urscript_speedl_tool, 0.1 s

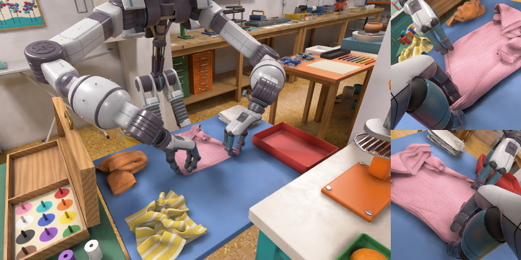R -71 564 676, 0 100 0, 85 0 52, 19, tips 21 39 153, 30 79 155, 6 77 155. L 135 565 780, 0 100 0, 81 0 58, 16, tips 22 -41 152, 30 -77 154, 6 -79 154. Base. Camera 585, -2 51 86, 100 5 0

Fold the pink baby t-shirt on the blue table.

speedl(in_tool([-0.001, -0.004, -0.001, 0.00, 0.00, 0.00]), a=5) # right
rq_move(227) # right
set_thumb([0.002, 0.026, -0.005]) # right
set_index([0.000, 0.000, 0.000]) # right
set_middle([0.000, 0.000, 0.000]) # right
speedl(in_tool([0.002, 0.009, -0.002, 0.00, 0.00, 0.00]), a=5) # left
rq_move(225) # left
set_thumb([0.001, -0.015, -0.001]) # left
set_index([0.000, 0.012, 0.008]) # left
set_middle([0.000, 0.029, 0.007]) # left
set_base([0.000, 0.000, 0.00])
